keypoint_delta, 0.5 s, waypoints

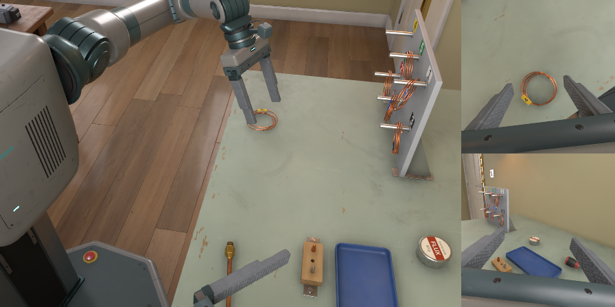R 103 504 257, 84 7 54, 54 6 -84, 128. L 78 637 832, 31 92 -23, -59 0 -80, 98. Camera 685, 0 69 72, 100 0 0

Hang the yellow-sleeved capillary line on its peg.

R500500500 L499530502501500498501501498
